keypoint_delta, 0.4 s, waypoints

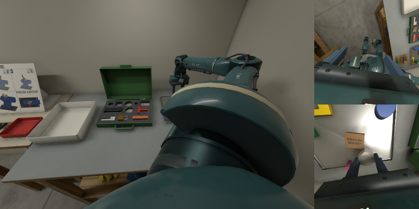R 133 428 618, 0 100 1, -99 0 -15, 42. L -327 -46 -92, 0 100 0, 50 0 87, 110. Base. Head -60 41. Camera 517, 0 65 76, 100 0 0

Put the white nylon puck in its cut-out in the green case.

R411499419483500524518500474 L500500500 B500500500
